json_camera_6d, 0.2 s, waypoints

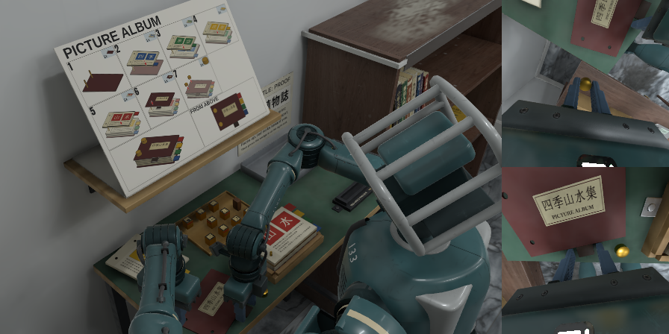R -11 314 1164, 0 79 61, 47 -54 70, 40. L -152 298 1034, 1 80 60, 91 25 -34, 21. Base. Camera 970, 0 -79 -61
{"right": {"position": [-0.011, 0.314, 1.164], "rotation": [-0.884, -0.285, 0.371, 0.467, -0.540, 0.700], "gripper": 0.040}, "left": {"position": [-0.152, 0.298, 1.034], "rotation": [0.420, -0.546, 0.725, 0.908, 0.246, -0.340], "gripper": 0.021}, "base": [0.000, 0.000, 0.000]}

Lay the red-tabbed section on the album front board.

{"right": {"position": [-0.001, 0.274, 1.154], "rotation": [-0.783, -0.383, 0.491, 0.622, -0.484, 0.615], "gripper": 0.040}, "left": {"position": [-0.152, 0.298, 1.034], "rotation": [0.423, -0.546, 0.723, 0.906, 0.249, -0.342], "gripper": 0.000}, "base": [0.000, 0.001, 0.001]}
